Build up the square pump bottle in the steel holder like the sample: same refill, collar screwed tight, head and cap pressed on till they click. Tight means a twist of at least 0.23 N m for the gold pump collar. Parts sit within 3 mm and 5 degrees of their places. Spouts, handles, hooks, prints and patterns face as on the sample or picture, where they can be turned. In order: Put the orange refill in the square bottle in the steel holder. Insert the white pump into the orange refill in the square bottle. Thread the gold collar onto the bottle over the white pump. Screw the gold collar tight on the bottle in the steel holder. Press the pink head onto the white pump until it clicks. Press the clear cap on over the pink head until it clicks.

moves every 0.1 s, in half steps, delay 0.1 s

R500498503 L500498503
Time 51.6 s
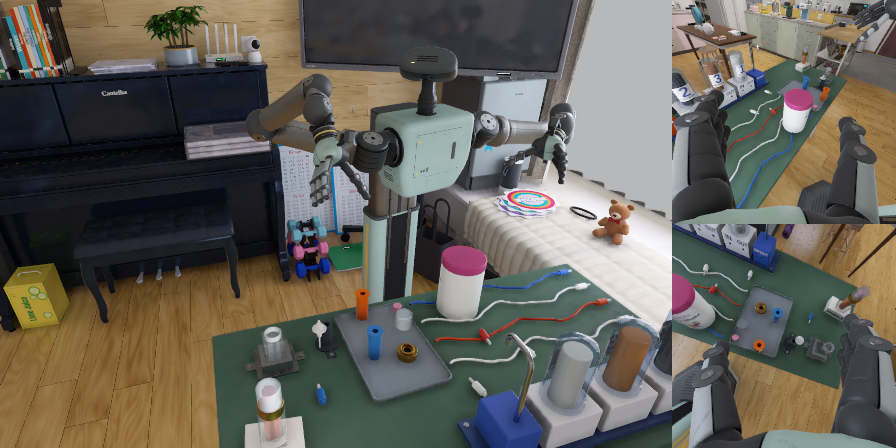C529 R505613497527574438425476439126t500425645i523574647m500574647r477574647e443595589 L644616550441529424421501562126t500576645i523426647m500426647r477426647e715629666

R500494503 L500496503
R500486503e500488500 L500486503e500488500
R500474503e500474500 L500474503e500474500
R500462503e500464500 L500462503e500464500
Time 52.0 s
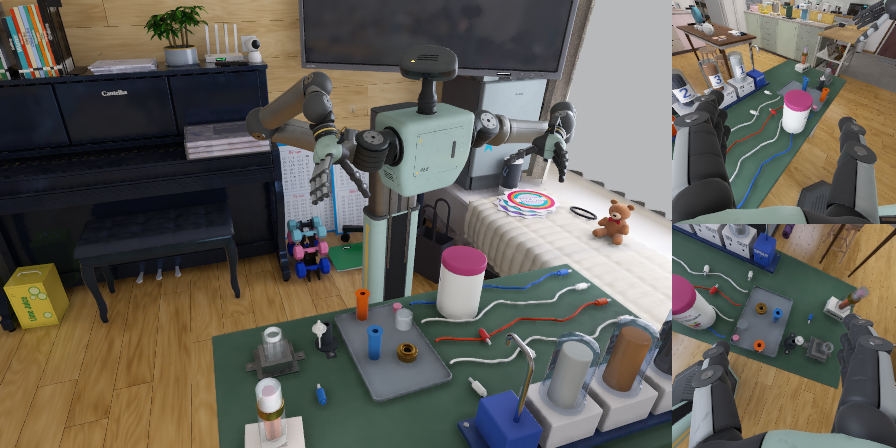C529 R505610497527574438425476439126t500425645i523574647m500574647r477574647e443594589 L644614550441529424421501562126t500576645i523426647m500426647r477426647e715628666

R500454503e502458499 L500454503e501462494
R500452503e500458497 L500452503e501464494
R500454503e500458497 L500456503e499462496
R500458503e500460500 L500458503e500460500
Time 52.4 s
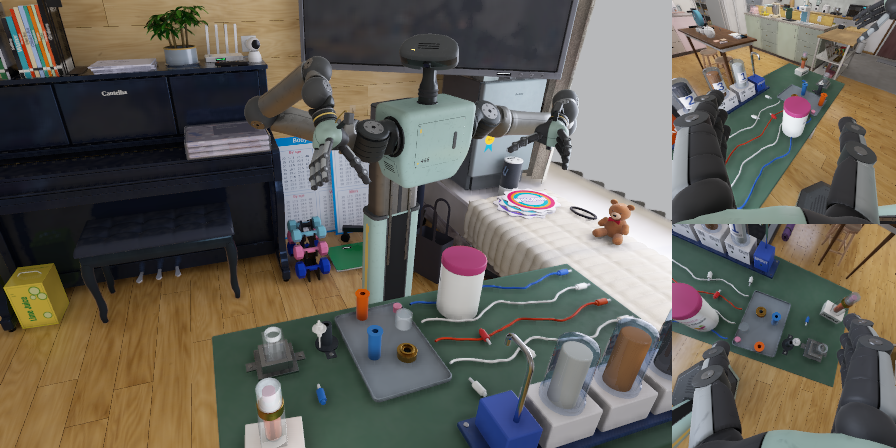C529 R505601497527574438425476439126t500425645i523574647m500574647r477574647e444585589 L644604550441529424421501562126t500576645i523426647m500426647r477426647e715620665

R500462503e500462500 L500462503e500462500
R500462503e500462500 L500462503e500462500
R500460503e500462500 L500460503e499462498
R500460503e500462500 L500460503e500460500
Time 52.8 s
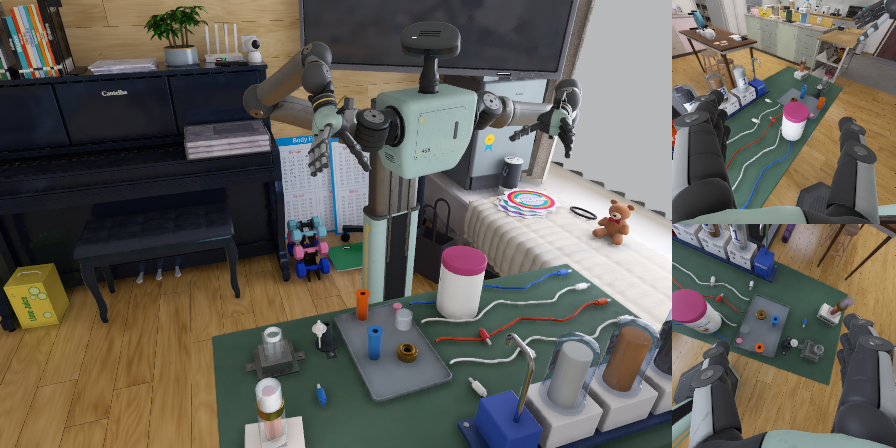C529 R505591497527574438425476439126t500425645i523574647m500574647r477574647e444574589 L644595550441529424421501562126t500576645i523426647m500426647r477426647e715609665

R500464503e500464500 L500464503e500464500
R500462503e500464500 L500462503e500464500
R500464503e500466500 L500464503e500464500
R500468503e499468498 L500468503e500468500
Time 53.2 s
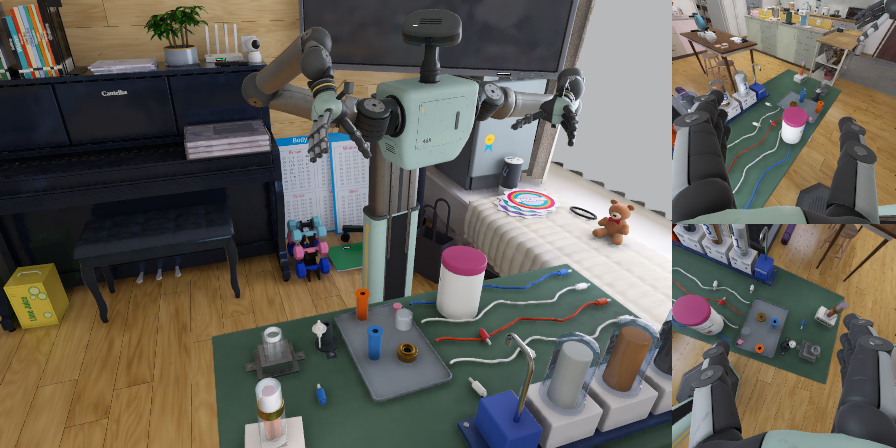C529 R505583497527574438425476439126t500425645i523574647m500574647r477574647e444566589 L644587550441529424421501562126t500576645i523426647m500426647r477426647e715601665

R500462503e499464498 L500462503e499464498
R500458503e500460500 L500458503e500460500
R500460503e500462500 L500460503e500462500
R500466503e498466501 L500466503e500464503
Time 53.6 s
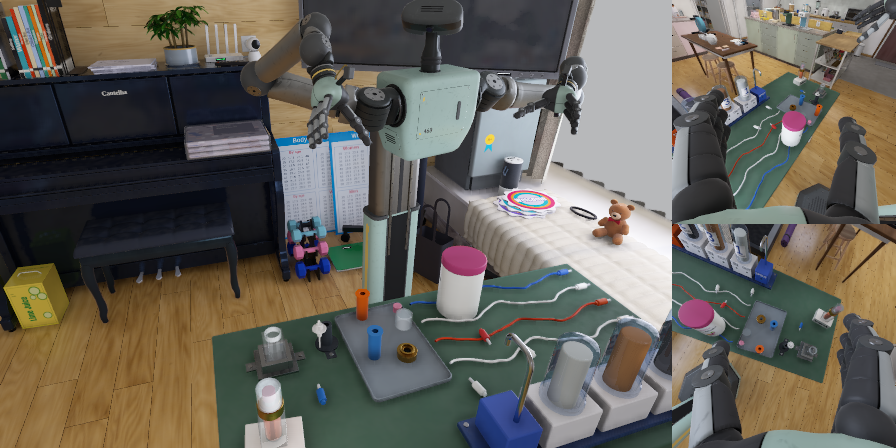C529 R505575497527574438425476439126t500425645i523574647m500574647r477574647e444558589 L644579550441529424421501562126t500576645i523426647m500426647r477426647e715593665

R500474503e497470502 L500474503e499464508
R500488503 L500488503e499476508
Le500494503
R500498503
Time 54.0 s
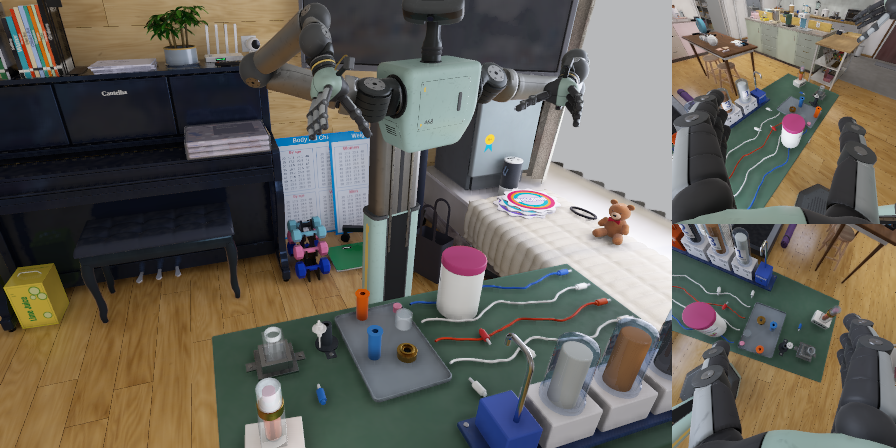C529 R505572497527574438425476439126t500425645i523574647m500574647r477574647e443554589 L644576550441529424421501562126t500576645i523426647m500426647r477426647e715588666

R500496503
hold
hold
B500497497
B501490490
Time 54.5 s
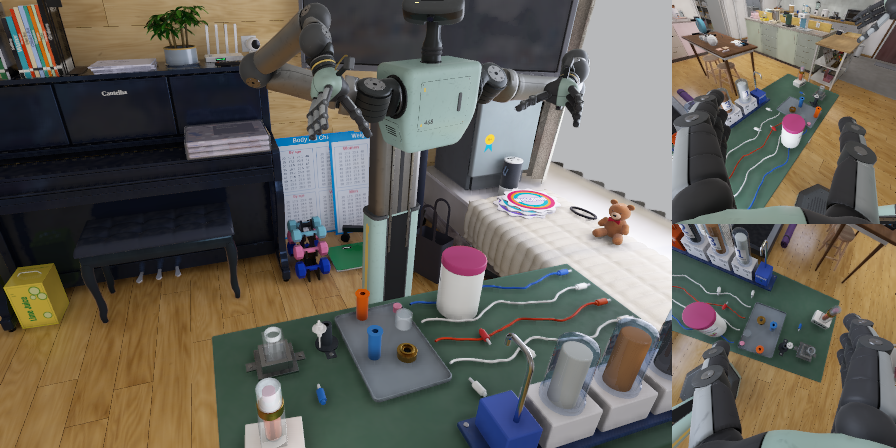C529 R505572497527574438425476439126t500425645i523574647m500574647r477574647e443554589 L644575550441529424421501562126t500576645i523426647m500426647r477426647e715588666

B502481481
B502473472
B503464463
B503457456
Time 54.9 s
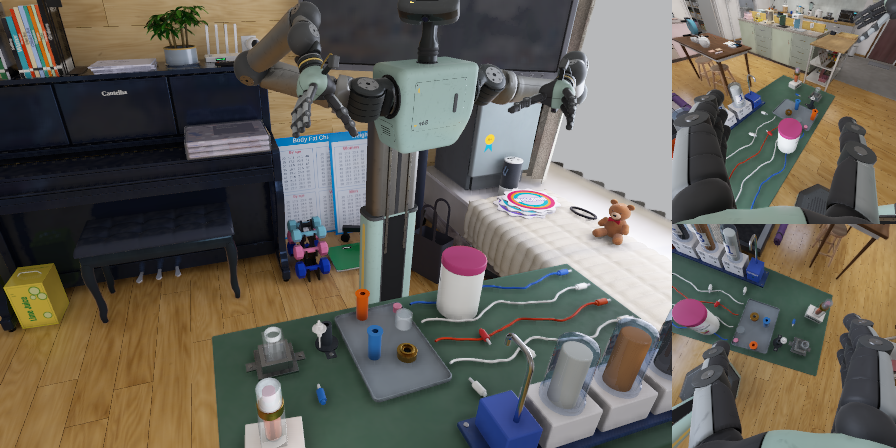C529 R493571497523574436421475443126t500425645i523574647m500574647r477574647e435554592 L635576543437528428425501566126t500576645i523426647m500426647r477426647e710588654

B503451450
B503445444
B503441440
B503439437
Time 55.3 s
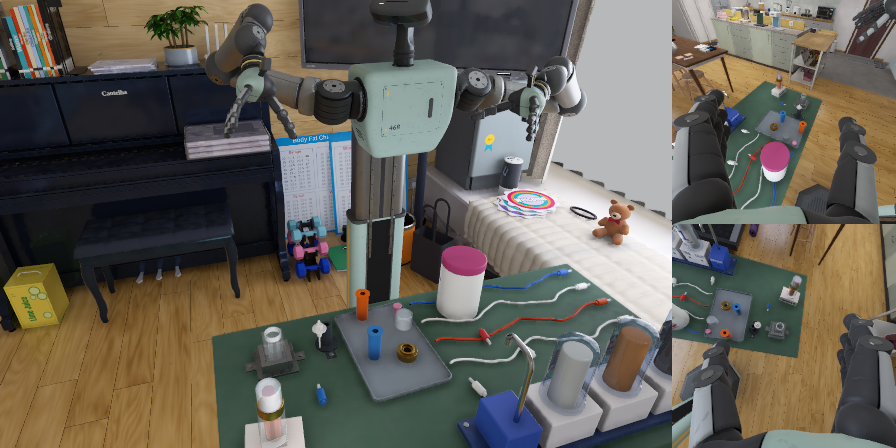C529 R453571499513574434414476456126t500425645i523574647m500574647r477574647e412554603 L600575522427529438436501577126t500576645i523426647m500426647r477426647e693588622

B503437434
B503435433
B502437435
B502439437
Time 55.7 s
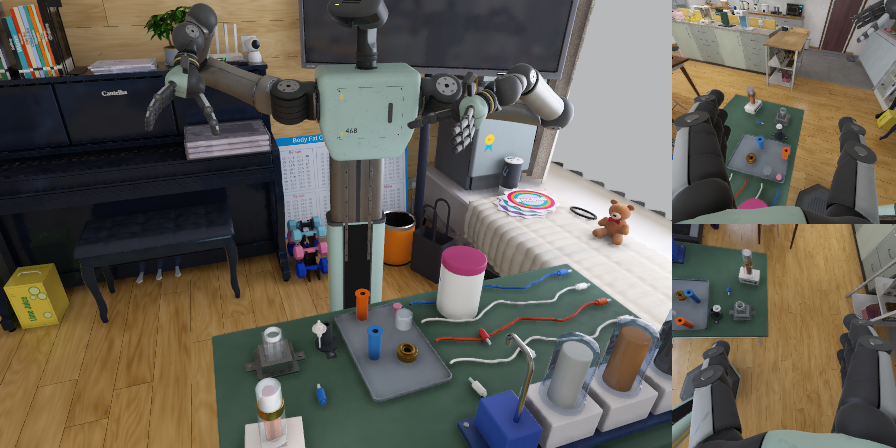C529 R404571512500574433407476474126t500425645i523574647m500574647r477574647e384554622 L553575505416529454452501588126t500576645i523426647m500426647r477426647e664588584

B503441439
B503447445
B503452450
B503458457
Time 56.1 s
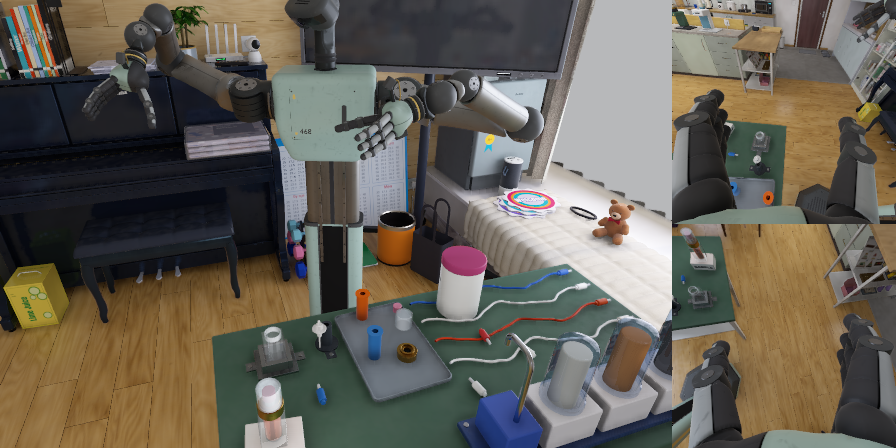C529 R360572533488574434403476492126t500425645i523574647m500574647r477574647e363554644 L505575499409529470469501595126t500576645i523426647m500426647r477426647e631588555

B503465464
B502474473
B502481480
B501490490
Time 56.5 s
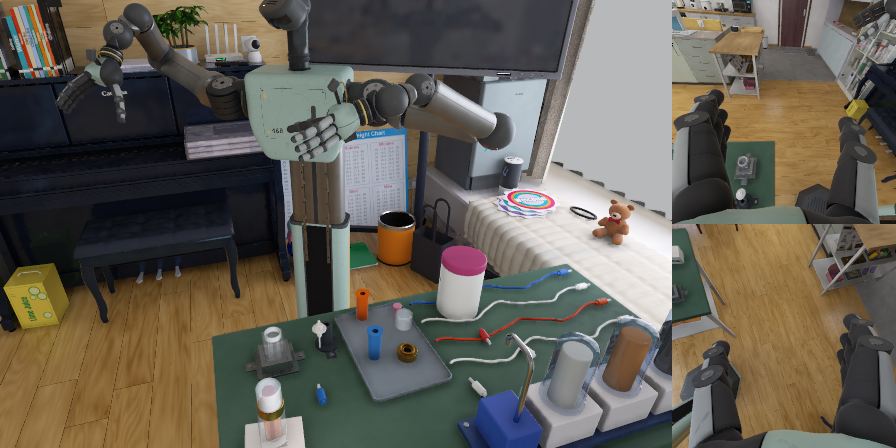C529 R337572549480574436403476503126t500425645i523574647m500574647r477574647e351554659 L477575499406529481480501598126t500576645i523426647m500426647r477426647e608588541

hold
hold
hold
hold
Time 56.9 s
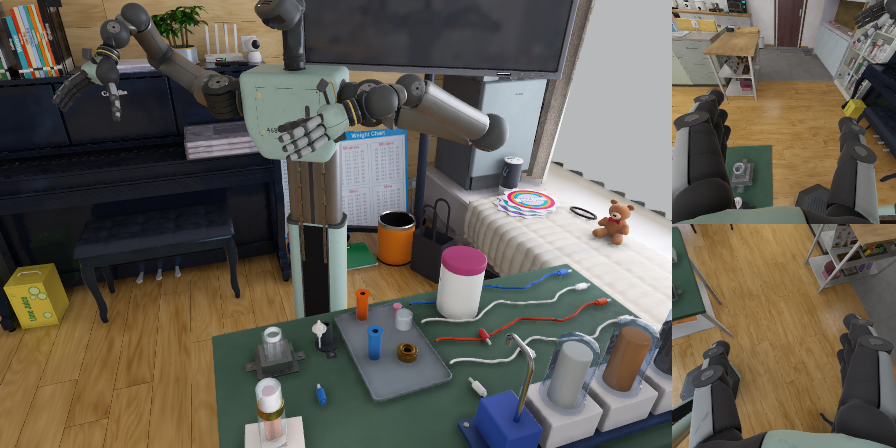C529 R334571552479574436403476504126t500425645i523574647m500574647r477574647e350554662 L473575499406529482482501598126t500576645i523426647m500426647r477426647e604588539

hold
hold
hold
hold
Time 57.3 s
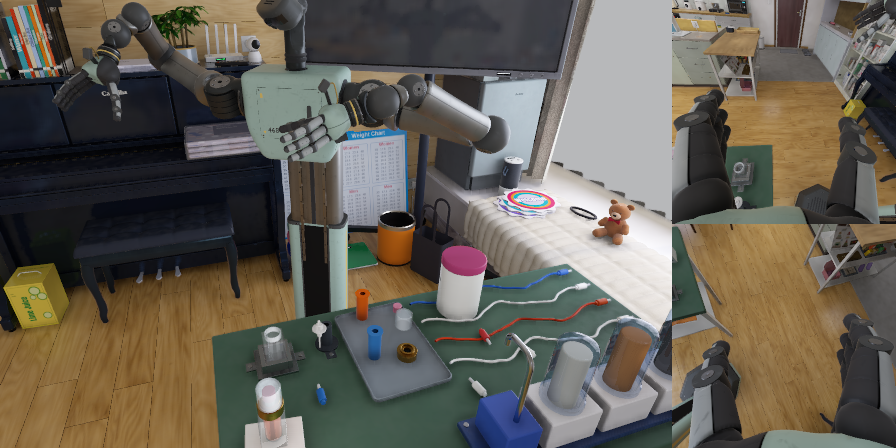C529 R334572551479574436403476504126t500425645i523574647m500574647r477574647e350554662 L473575499406529482482501598126t500576645i523426647m500426647r477426647e604588539

hold
hold
Li500498499r500498499
Li500491496r500491496
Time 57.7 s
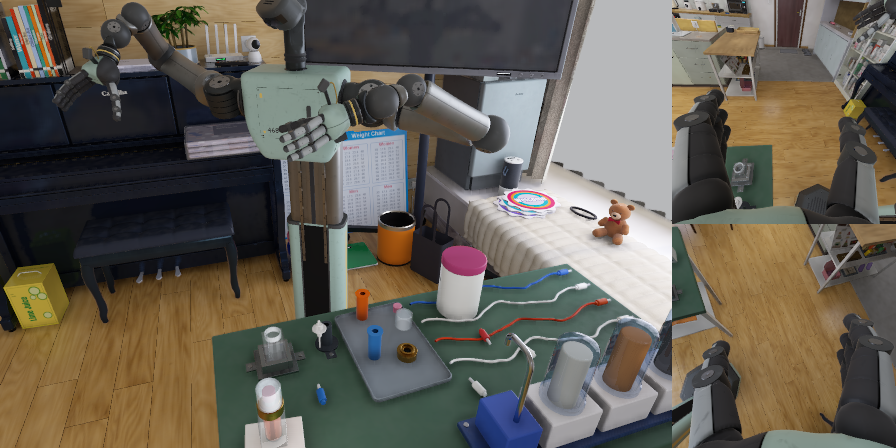C529 R334571552479574436403476504126t500425645i523574647m500574647r477574647e350554662 L474575499406529482482501598126t500576645i523426647m500426647r477426647e604588539

Li500483491r500483491
Li500481489r500481489
Li500480487r500480487
Li500486490r500486490
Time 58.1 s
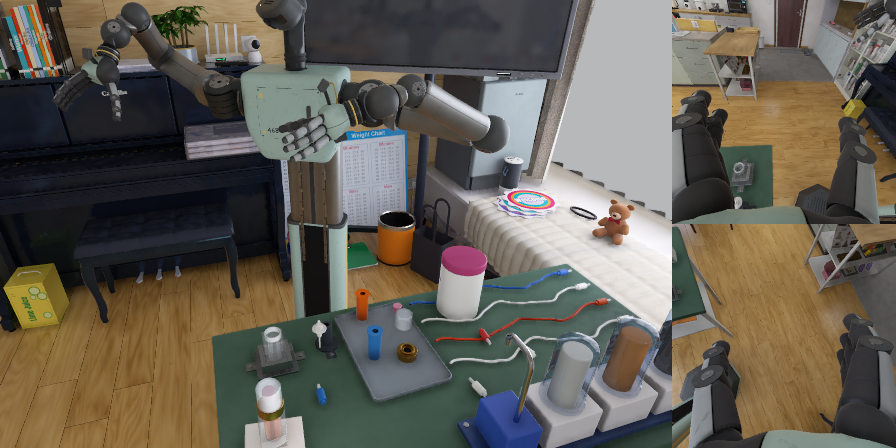C529 R334571552479574436403476504126t500425645i523574647m500574647r477574647e350554662 L473575499406529482482501598126t500576645i523409638m500426647r477409638e604588539

hold
Li500497497r500497497
hold
Li500497497r500497497
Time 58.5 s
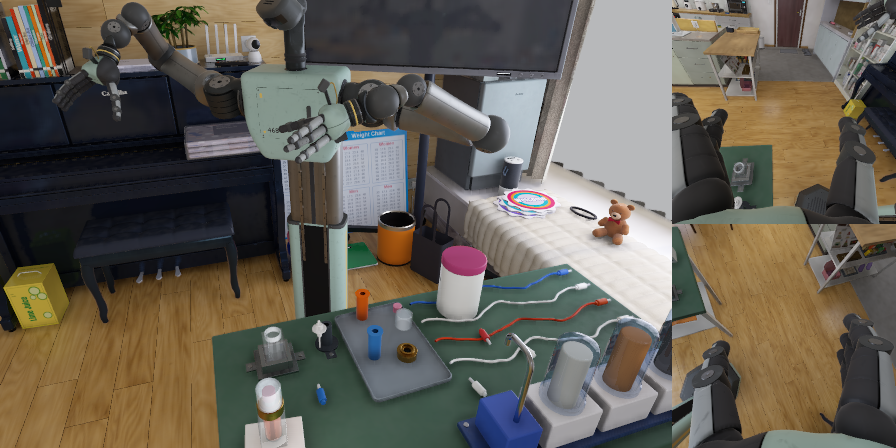C529 R334571552479574436403476504126t500425645i523574647m500574647r477574647e350554662 L473575499406529482482501598126t500576645i523400632m500426647r477400632e604588539

L501500502503500500500i500496496r500496496
L501500502506498501500i500497497r500497497
L502502503508498501500
L504504502511496502500
L503506500514494502500i500497498r500497498
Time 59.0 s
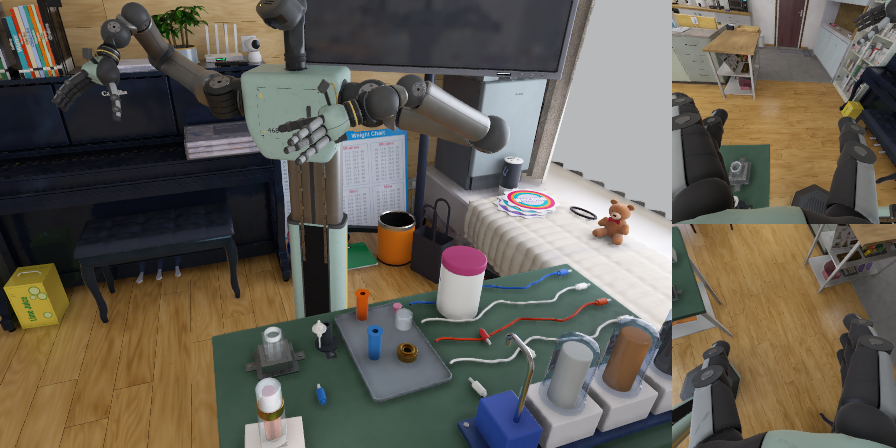C529 R334571552479574436403476504126t500425645i523574647m500574647r477574647e350554662 L473576499406529483481497598126t500576645i523400632m500426647r477400632e604588539

L503508500518494502500
L503510500522494504500i500497497r500497497e505496507
L503512500525492504500e506488508
L504512499529490504500e506490508
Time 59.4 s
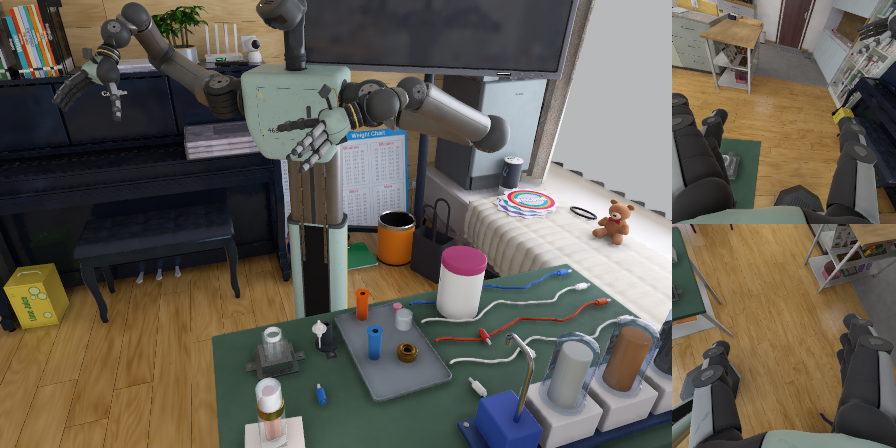C529 R334571552479574436403476504126t500425645i523574647m500574647r477574647e350554662 L474578498406529483477483596126t500576645i523399630m500426647r477398630e605588540

L504514499532490504500e505494507
L504516499536488506500
L506518498538486505500
L506518498541486506500
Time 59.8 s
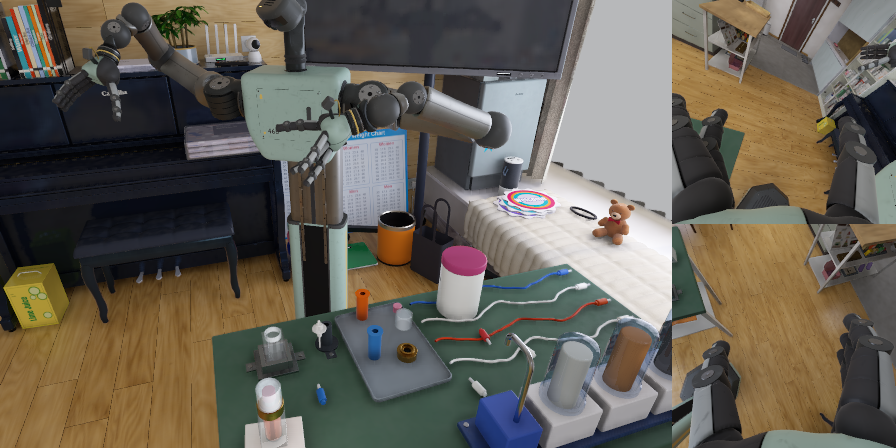C529 R334571552479574436403476504126t500425645i523574647m500574647r477574647e350554662 L474581498406531482471459586126t500576645i523397629m500426647r477397629e606586542

L506522498546484507500e505490511
L506522498549484507500e508488514
L507524500549482507500e508488514
L509526499552480508500e506492513
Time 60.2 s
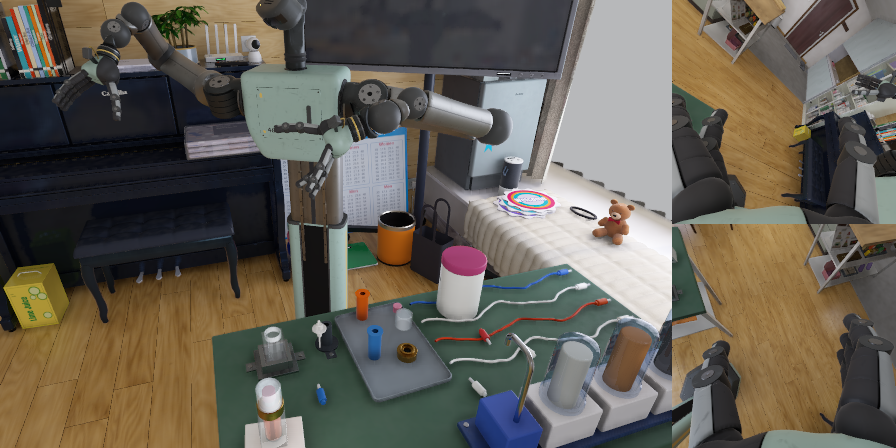C529 R334571552479574436403476504126t500425645i523574647m500574647r477574647e350554662 L475587497407532482464428559126t500576645i523397629m500426647r477397629e607584545

L509524499555480508500e506490513
L510528498557478509500
L510528498560476509500
L513530498560476509500
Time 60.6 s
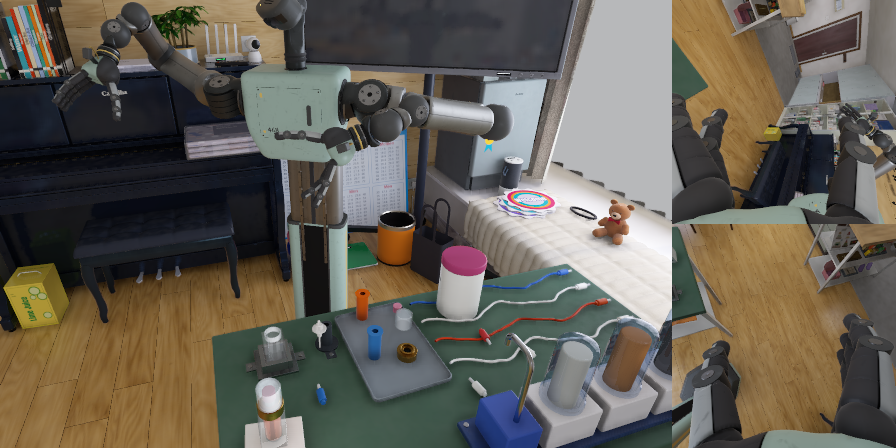C529 R334571552479574436403476504126t500425645i523574647m500574647r477574647e350554662 L477593496408534482463409518126t500576645i523397629m500426647r477397629e609582547

L513530498563474510500
L514530500563472510500
L514530500566472510500
L516532501567472512500
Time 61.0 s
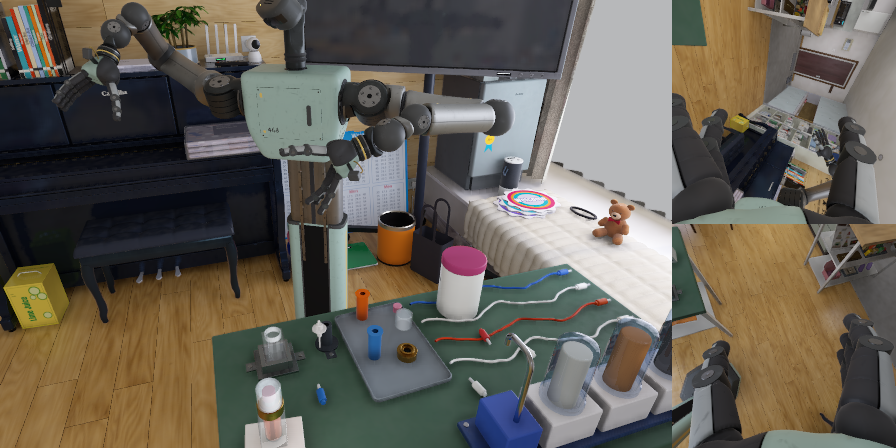C529 R334571551479574436403476504126t500425645i523574647m500574647r477574647e350554662 L480599495409536480470409472126t500576645i523397629m500426647r477397629e610579550

L517532500568470514500
L520534501570468512500
L521534502570466512500
L521534502570466512500e506480515
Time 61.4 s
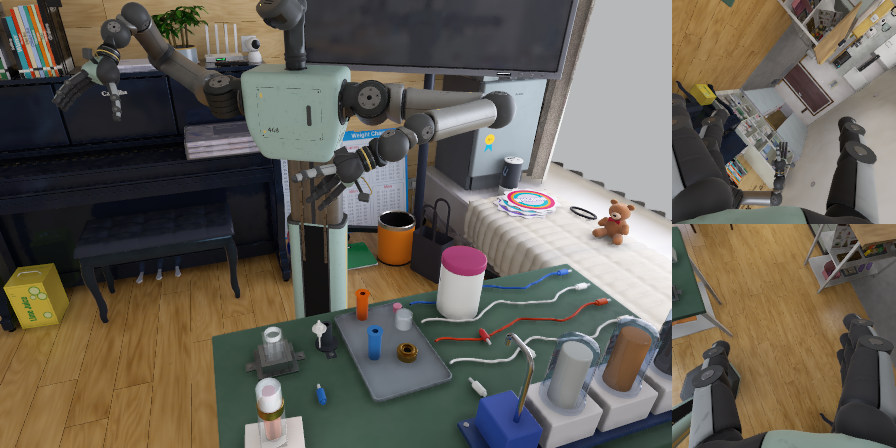C529 R334571552479574436403476504126t500425645i523574647m500574647r477574647e350554662 L483607494410538479490435425126t500576645i523397629m500426647r477397629e611575553

L521534502570466512500e504486512
L523532501569464515500e502482513
L526534502572462516500e503480515
L527534503571462514500
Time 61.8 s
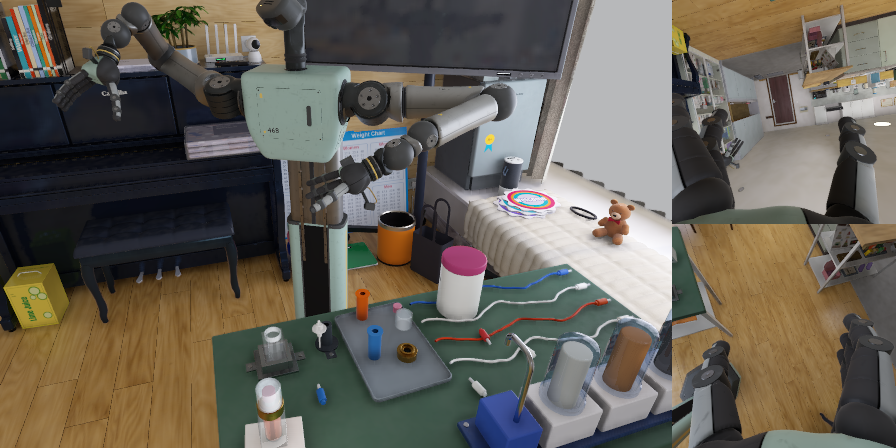C529 R334571552479574436403476504126t500425645i523574647m500574647r477574647e350554662 L488614494412541477518483403126t500576645i523397629m500426647r477397629e612571556

L528534505569462515500
L526532506569460515500
L529532507569460515500
L529530507567460516500
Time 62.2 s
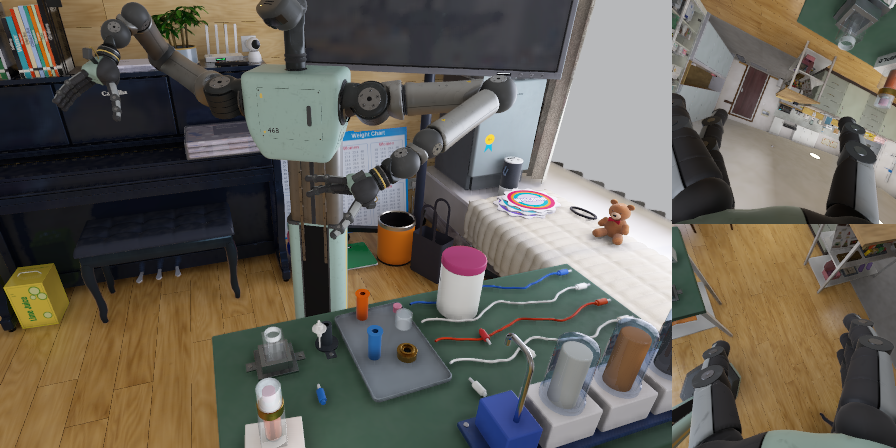C529 R334571552479574436403476504126t500425645i523574647m500574647r477574647e350554662 L493622494414544474544537418126t500576645i523397629m500426647r477397629e612566559

L531530505566458517500
L532530507565458516500
L532528507563458517500
L530526508560460516500e499474508
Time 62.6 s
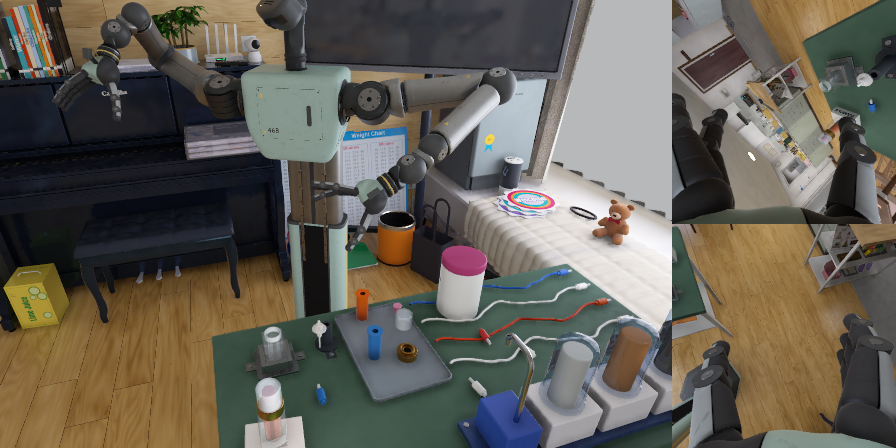C529 R334571552479574436403476504126t500425645i523574647m500574647r477574647e350554662 L501630495417548470555578470126t500576645i523397629m500426647r477397629e612560563

L530526508559460518500e496474505
L532526507556458517500
L531524510555458515500
L531522510553460517500
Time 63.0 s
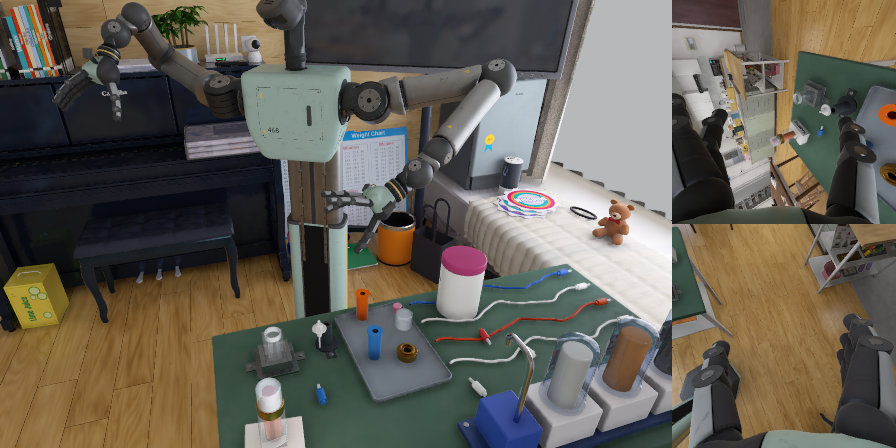C529 R334571552479574436403476504126t500425645i523574647m500574647r477574647e350554662 L507635496420550467547586518126t500576645i523397629m500426647r477397629e611556564

L531520510550460516500e493478505
L531520510547462516500e492478503
L530518511546462517500e493482505
L530516508543462516500e495480503
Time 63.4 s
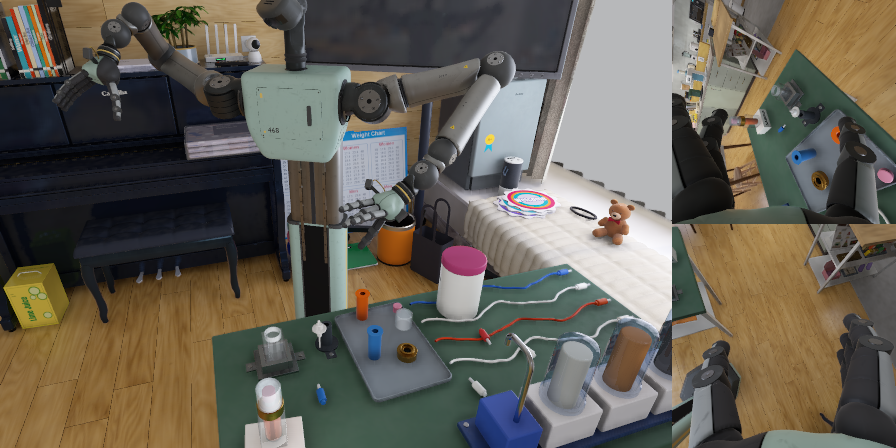C529 R334571552479574436403476504126t500425645i523574647m500574647r477574647e350554662 L514640498424554465525575561126t500576645i523397629m500426647r477397629e610552565

L528516509542464515500e494480502
L528514509539466514500e495482503
L526512509536468514500e495484503
L526512509532468512500e495486503
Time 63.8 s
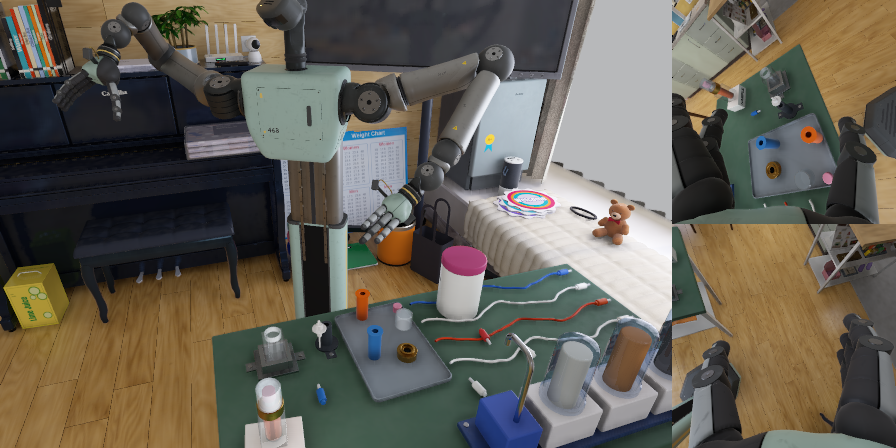C529 R334571552479574436403476504126t500425645i523574647m500574647r477574647e350554662 L520644499427557462496552585126t500576645i523397629m500426647r477397629e609548566

L523512508530470511500e495486503
L521508510528472512500e494486502
L521508510525474512500e496488501
L519506506522476511500e497490502
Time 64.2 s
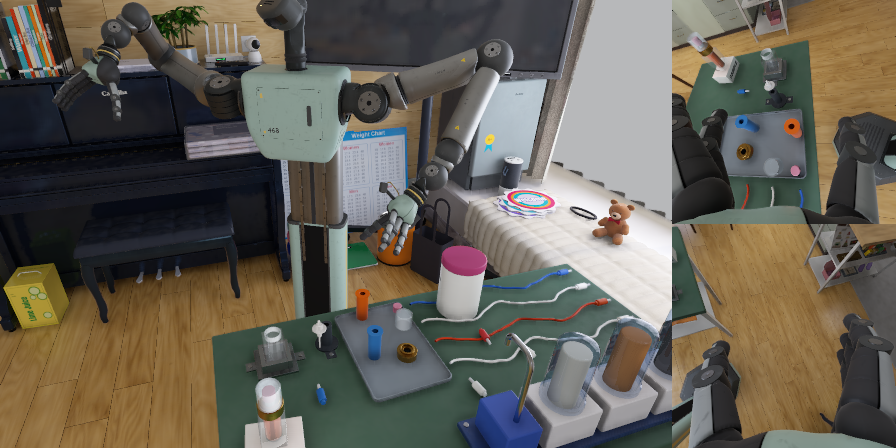C529 R334571552479574436403476504126t500425645i523574647m500574647r477574647e350554662 L526647501431560460469526591126t500576645i523397629m500426647r477397629e607544567

L517506507521478510500e496490501
L515506507517482507500
L513504505515484507500
L513504505513486505500
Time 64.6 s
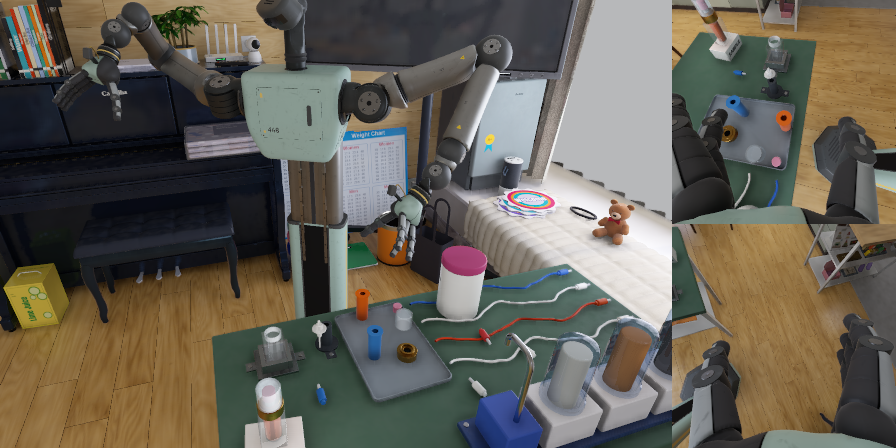C529 R334571552479574436403476504126t500425645i523574647m500574647r477574647e350554662 L529649502433562458454510588126t500576645i523397629m500426647r477397629e607542567

L511502505511488505500
L508500504508490504500
L505500504507492503500
hold
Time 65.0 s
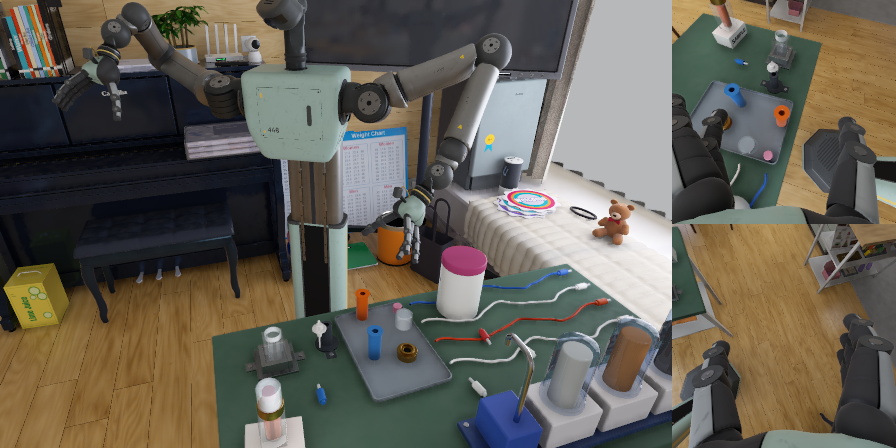C529 R334571552479574436403476504126t500425645i523574647m500574647r477574647e350554662 L531649503435563457447502585126t500576645i523397629m500426647r477397629e607541568

L501500502
L501500502500500500500
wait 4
L502498503
hold
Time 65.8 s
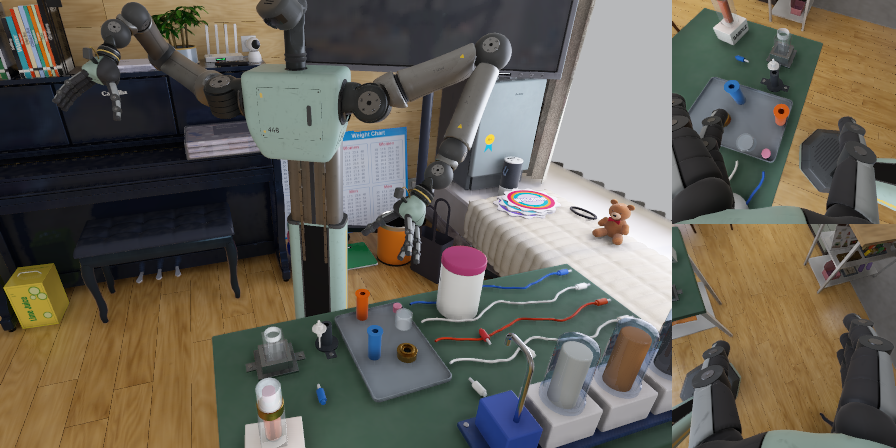C529 R334571552479574436403476504126t500425645i523574647m500574647r477574647e350554662 L532649503435563457445500584126t500576645i523397629m500426647r477397629e607541568

hold
hold
L497508500t500497500m500504500
L493520497t500493500m500507500
L488538494t500490500m500510500
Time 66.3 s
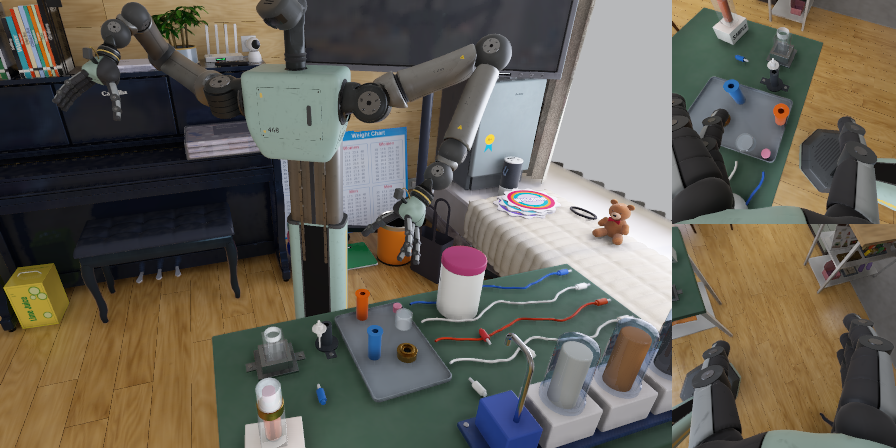C529 R334571552479574436403476504126t500425645i523574647m500574647r477574647e350554662 L531650503435563457445500584126t500574645i523397629m500428647r477397629e607542568

L483556490t500489500m500510500
L479570488t500490500m500510500
L478576486t500492500m500511500
L479574488t500494500m500511500
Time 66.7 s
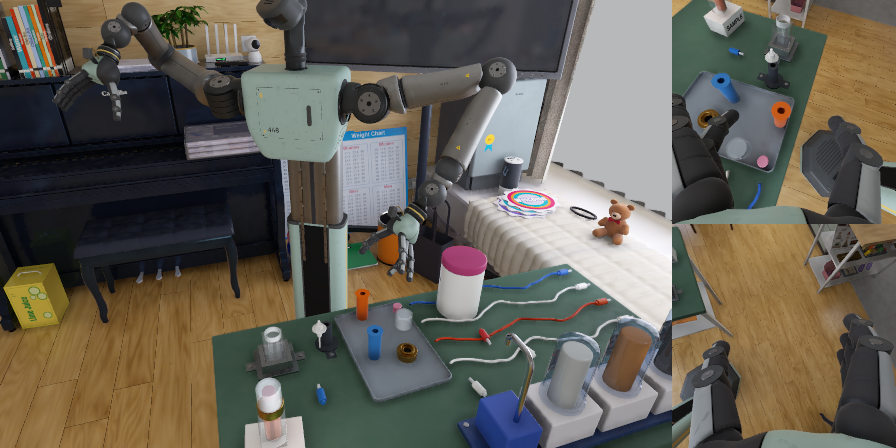C529 R334571552479574436403476504126t500425645i523574647m500574647r477574647e350554662 L527664500435563457445500584103t500562646i523397629m500441647r477397629e611556562

L480562489t500494499m500511500
L485542493t500494499m500511500
L492524499500498500500t500493499m500511500
L497510502t500492500m500511500
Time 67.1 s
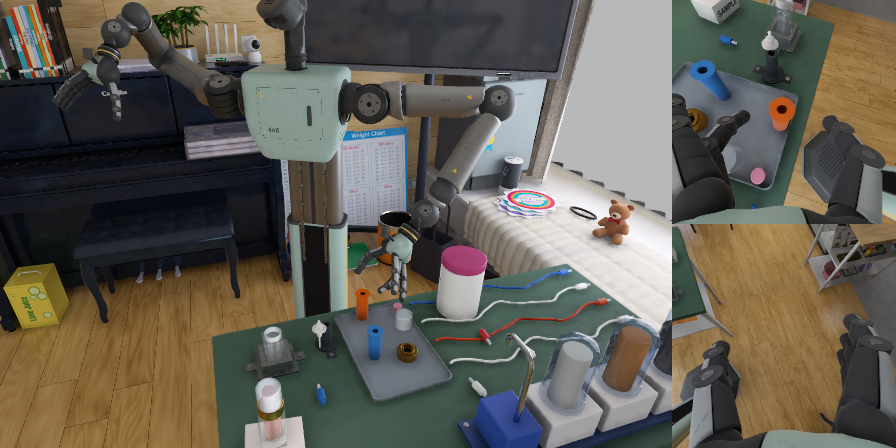C529 R334571551479574436403476504126t500425645i523574647m500574647r477574647e350554662 L524676497435563457445500584083t500555645i523397629m500454647r477397629e612573558

L500502503t500491500m500505500
Lt500491500m500505500
Lt500491500
Lt500491500
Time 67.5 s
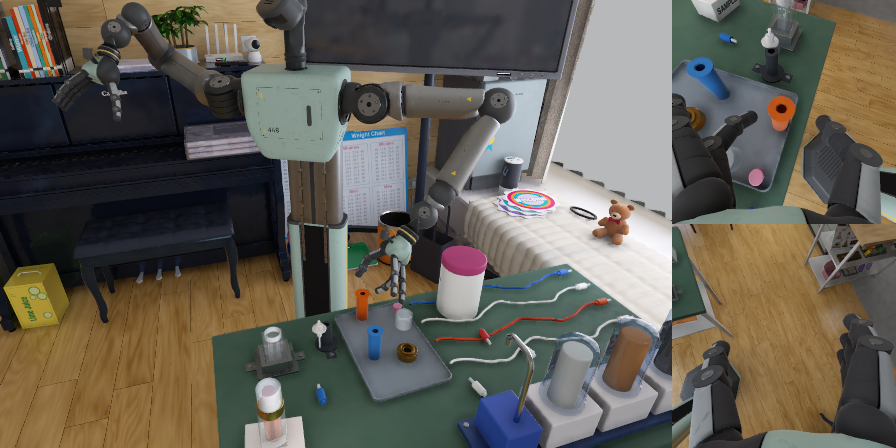C529 R334571552479574436403476504126t500425645i523574647m500574647r477574647e350554662 L523677498435563457445500583065t500545645i523397629m500462647r477397629e612574557

Lt500499500m500506499
Lt500488499i500504504m500522495r500504504
Lt500498500i500500501m500499500r500500501
Lt500496499m500499500
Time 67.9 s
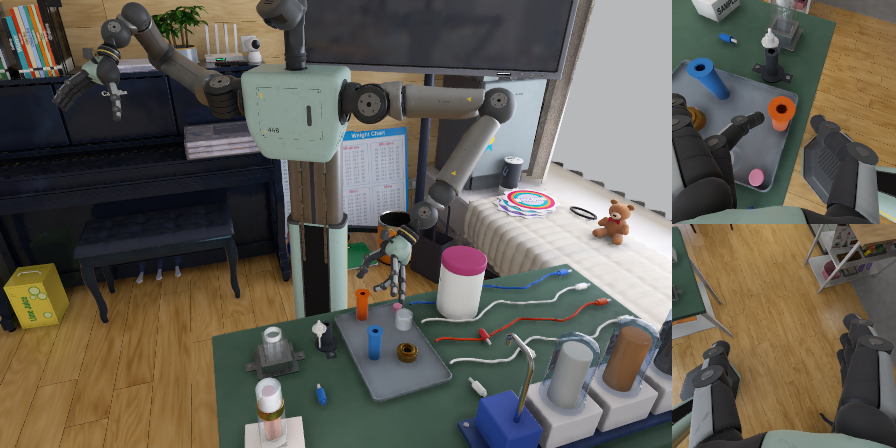C529 R334571552479574436403476504126t500425645i523574647m500574647r477574647e350554662 L523677498435563457445500583044t500537645i523399630m500475645r477399630e612574557

Lt500501500i500499499m500489502r500499499
hold
Li500498498r500498498
hold
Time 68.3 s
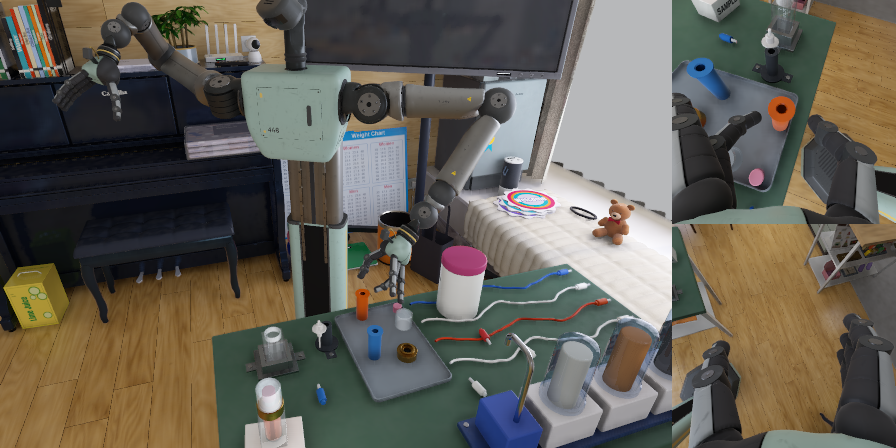C529 R334571552479574436403476504126t500425645i523574647m500574647r477574647e350554662 L523677498435563457445500583055t500538645i523399631m500465647r477399631e612574557

hold
L494504495
L488510489500502500500t500498500i500498498m500502500r500498498
L481518484m500503500
L479524483t500495500i500500499m500508499r500500499
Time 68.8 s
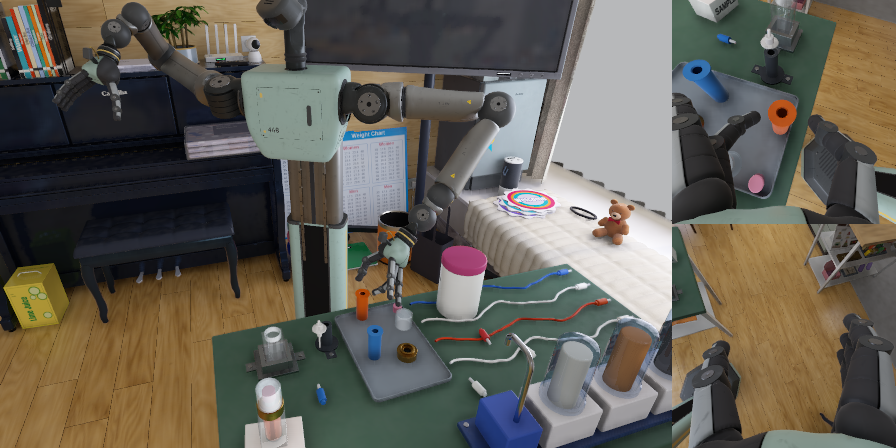C529 R334571552479574436403476504126t500425645i523574647m500574647r477574647e350554662 L522678496435563457445500584055t500538645i523399631m500465647r477399631e612577557

L485522489t500497500i500498498m500502500r500498498
L495516496t500495500m500504500
L498508501t500493500m500504500
Lt500490500
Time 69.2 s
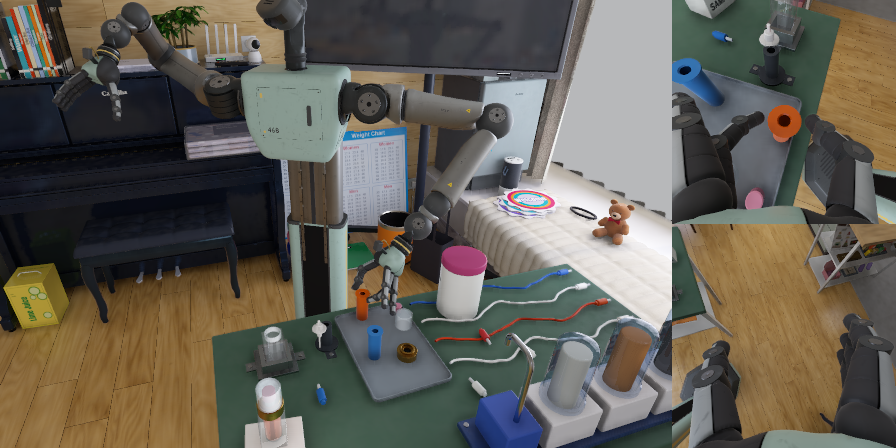C529 R334571551479574436403476504126t500425645i523574647m500574647r477574647e350554662 L519683493435563458445500584044t500533645i523401632m500471646r477401632e611585555

Lt500495500m500505500
Lt500495500m500504500
Lt500499500m500501500
Lt500495499i500498498m500506499r500498498
Lt500491497i500501501m500512496r500501501
Lt500489497i500505504m500516495r500505504
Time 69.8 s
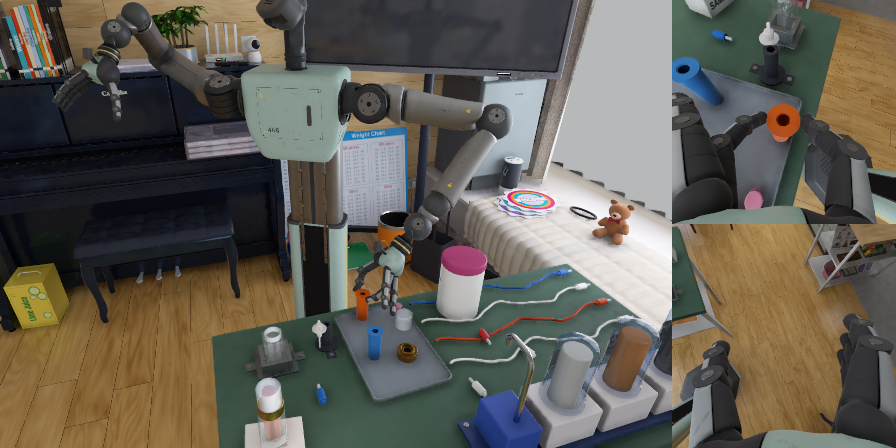C529 R334571552479574436403476504126t500425645i523574647m500574647r477574647e350554662 L519683493435563458445500584035t500527645i523401632m500474647r477401632e611585555

Li500507505r500507505
Lt500489497i500507505m500516495r500507505
L501496502i500507505r500507505
L498490501i500507504r500507504
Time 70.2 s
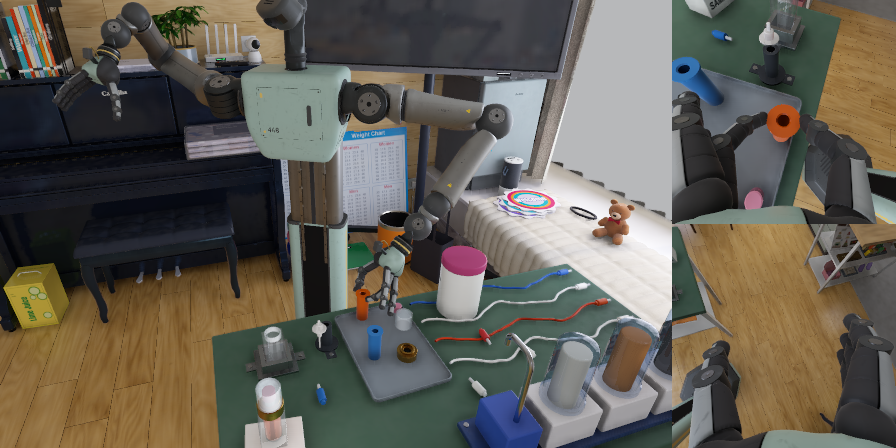C529 R334571552479574436403476504126t500425645i523574647m500574647r477574647e350554662 L519683493435563458445500584033t500526645i523407637m500475646r477407637e611585555

L497484500i500507504r500507504
L493474497500502500500
L487464492i500505503r500505503
L476452487500504500500i500505503r500505503
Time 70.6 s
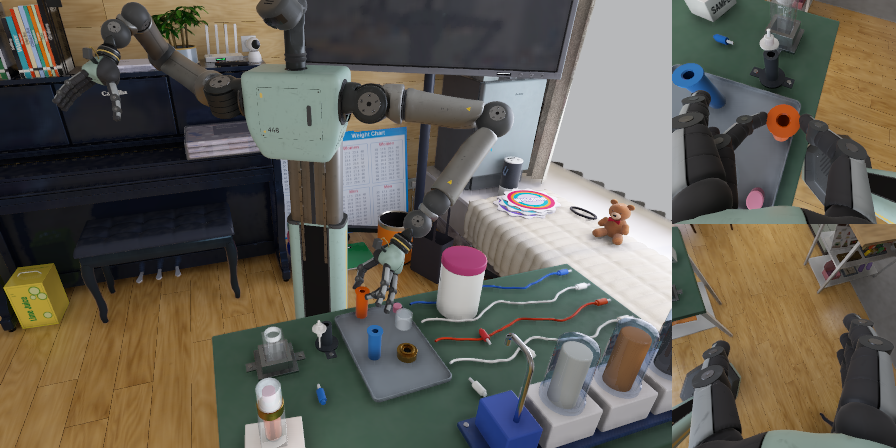C529 R334571552479574436403476504126t500425645i523574647m500574647r477574647e350554662 L518679493435563458446500584033t500526645i523415642m500475646r477415642e611582555

L469444480500506500500
L456438472500508500500
L444436466500510500500
L434440458500512500500
